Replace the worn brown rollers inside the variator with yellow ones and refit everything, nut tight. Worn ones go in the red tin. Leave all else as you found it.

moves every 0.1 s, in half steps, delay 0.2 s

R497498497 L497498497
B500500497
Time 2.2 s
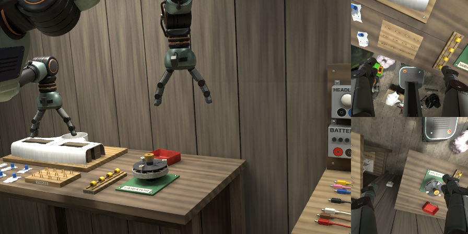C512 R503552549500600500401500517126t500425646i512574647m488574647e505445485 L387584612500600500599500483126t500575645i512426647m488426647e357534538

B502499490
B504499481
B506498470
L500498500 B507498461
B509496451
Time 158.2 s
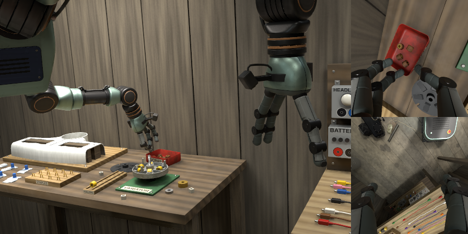C512 R544552416500600500461500592126t500425646i512574647m488574647e492445380 L467613647530592525475533409032t500519646i512459646m488482646e388546586

L431496406495528519500
L431496406493528519500
L431496408493528519500
L431496408493528519500
L433498409491528518500
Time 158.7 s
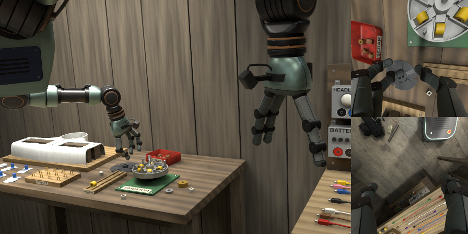C512 R544552416500600500461500592126t500425646i512574647m488574647e492445380 L449612623519597516448523418032t500519646i512459646m488482646e366542585

L430498406491528518500
L433498409490528515500
L436498412490528515500
L445504427491524512500
L456512442492518510500
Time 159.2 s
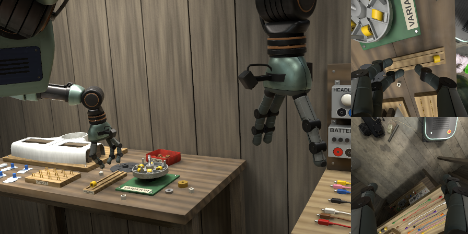C512 R544552416500600500461500592126t500425646i512574647m488574647e492445380 L431612598506600505426508433032t500519646i512459646m488482646e352532586

L469520460495512507500
L483524478497506503500
L493520491497502501500
L499514497
hold
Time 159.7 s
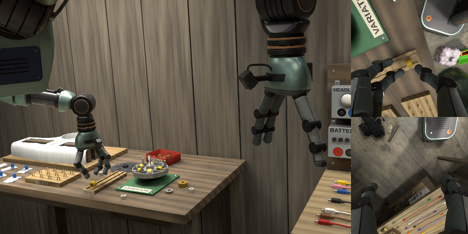C512 R544552416500600500461500592126t500425646i512574647m488574647e492445380 L423616587501600500418501442032t500519646i512459646m488482646e347533581

hold
L497498501
hold
hold
L498504499
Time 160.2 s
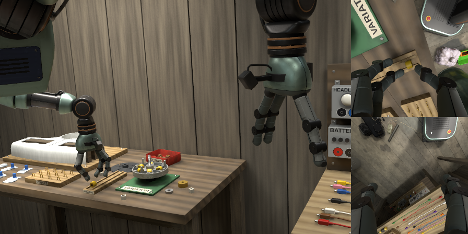C512 R544552416500600500461500592126t500425646i512574647m488574647e492445380 L423618587500600500418500442032t500519646i512459646m488482646e347535578

L497510501
L497518501
L497522501502502501500
L498518499
L498510499500500500500
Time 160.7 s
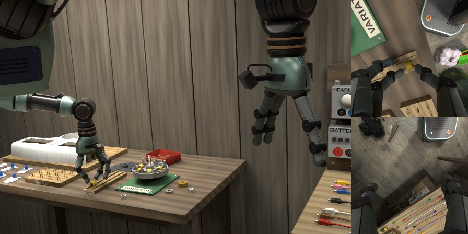C512 R544552416500600500461500592126t500425646i512574647m488574647e492445380 L423620587500600500418500442032t500519646i512459646m488482646e347537576

L498504499
hold
hold
Lt500495500m500503501
hold
hold
